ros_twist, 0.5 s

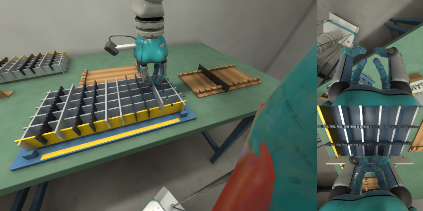R 362 -249 84, 6 -4 -100, 34 -94 6, 3, tips 0 -8 122, 8 0 123, 0 8 123, -8 0 122. L 381 370 165, 0 0 -100, 30 95 0, 27, tips 0 21 123, 20 0 123, 0 -20 123, -20 0 123. Base. Head -44 44. Camera 135 -57 270, 52 -50 -69, -70 -72 0

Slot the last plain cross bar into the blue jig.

right_twist: {linear: {x: -0.001, y: 0.000, z: -0.015}, angular: {x: 0.00, y: 0.00, z: 0.00}}
right_gripper: {position: 0.000}
right_thumb: {thumb_x: 0.000, thumb_y: 0.000, thumb_z: 0.000}
right_index: {index_x: 0.000, index_y: 0.000, index_z: -0.002}
right_middle: {middle_x: -0.002, middle_y: 0.000, middle_z: 0.000}
right_ring: {ring_x: 0.000, ring_y: 0.000, ring_z: 0.000}
left_twist: {linear: {x: 0.000, y: 0.000, z: 0.000}, angular: {x: 0.00, y: 0.00, z: 0.00}}
left_gripper: {position: 0.027}
left_thumb: {thumb_x: 0.000, thumb_y: 0.000, thumb_z: 0.000}
left_index: {index_x: 0.000, index_y: 0.000, index_z: 0.000}
left_middle: {middle_x: 0.000, middle_y: 0.000, middle_z: 0.000}
left_ring: {ring_x: 0.000, ring_y: 0.000, ring_z: 0.000}
cmd_vel: {linear: {x: 0.000, y: 0.000}, angular: {z: 0.000}}
head: {pan: 0.00, tilt: 0.00}
